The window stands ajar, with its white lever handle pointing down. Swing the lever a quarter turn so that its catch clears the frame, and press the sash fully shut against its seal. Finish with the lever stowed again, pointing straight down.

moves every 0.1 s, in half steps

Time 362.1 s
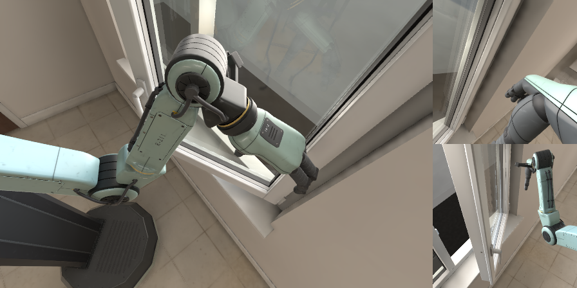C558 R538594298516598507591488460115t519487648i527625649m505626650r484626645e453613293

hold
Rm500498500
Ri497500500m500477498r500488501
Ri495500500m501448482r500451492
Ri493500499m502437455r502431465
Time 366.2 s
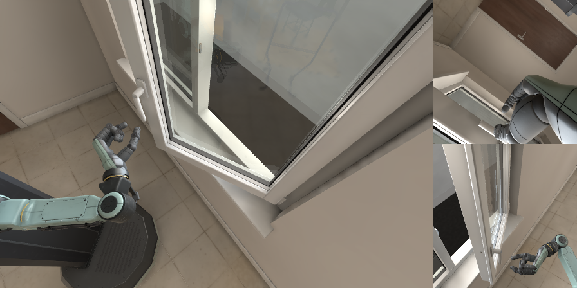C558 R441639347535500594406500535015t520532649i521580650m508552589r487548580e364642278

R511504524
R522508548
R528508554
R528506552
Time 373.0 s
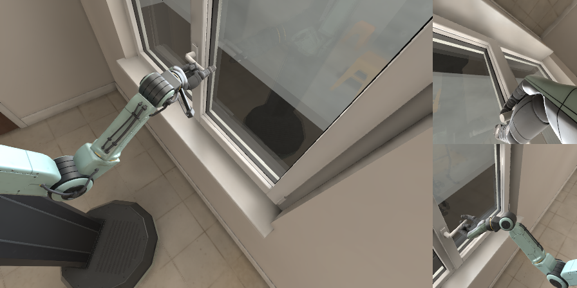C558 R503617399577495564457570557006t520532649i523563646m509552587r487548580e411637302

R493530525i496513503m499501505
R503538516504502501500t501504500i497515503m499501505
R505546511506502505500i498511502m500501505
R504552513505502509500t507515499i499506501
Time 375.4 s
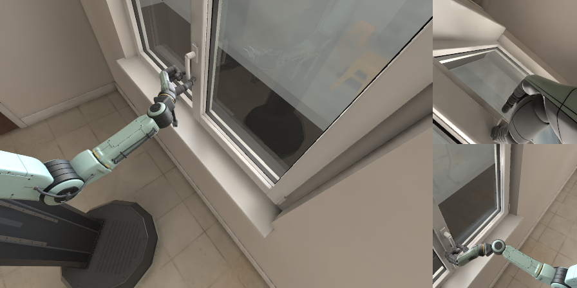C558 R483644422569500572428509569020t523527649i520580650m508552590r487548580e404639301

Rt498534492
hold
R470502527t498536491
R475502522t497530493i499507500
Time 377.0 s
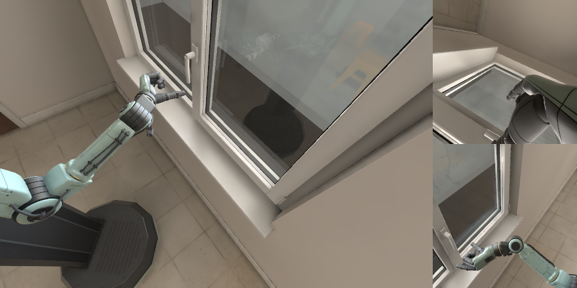C558 R466640400565533568426508567077t519491648i520621649m508552590r487548580e392643288

R447470459462500536500i500504499
R452478462464500533500
R460486468469500530500
R475492480478500519500
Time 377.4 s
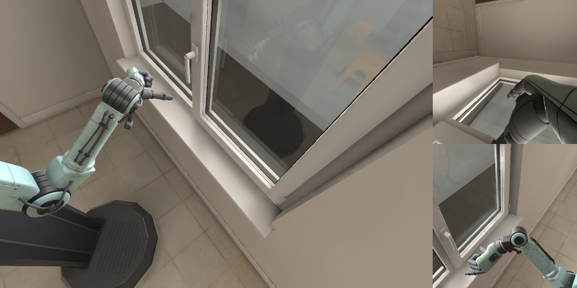C558 R456636392555560558424507565083t520487647i520625648m508552590r487548580e397642293

R491496492
R498500499499500502500
R500500500
hold
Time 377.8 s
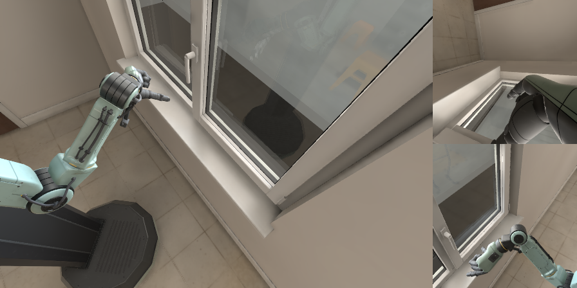C558 R454636390552567554424507565083t520487647i520625648m508552590r487548580e398641294

hold
hold
hold
hold
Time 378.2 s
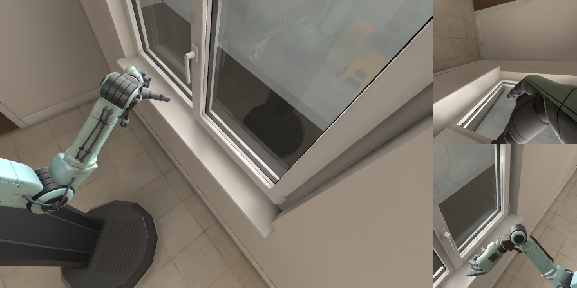C558 R454636390552567554424507565083t520487647i520625648m508552590r487548580e398641294

hold
hold
hold
hold
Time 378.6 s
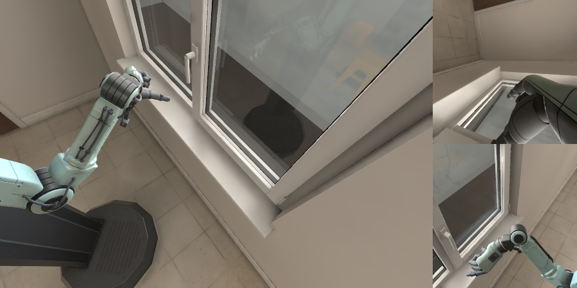C558 R454636390552567554424507565082t520487647i520625648m508552590r487548580e398641294

hold
hold
hold
hold
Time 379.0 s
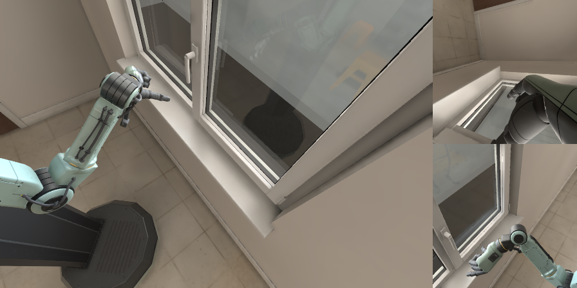C558 R454636390552567554424507565082t520487647i520625648m508552590r487548580e398641294

hold
hold
hold
hold
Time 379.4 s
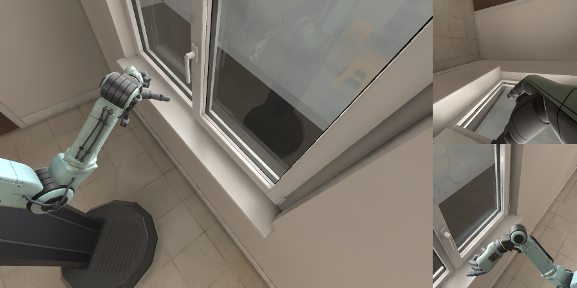C558 R454636390552567554424507565082t520487647i520625648m508552590r487548580e398641294

done
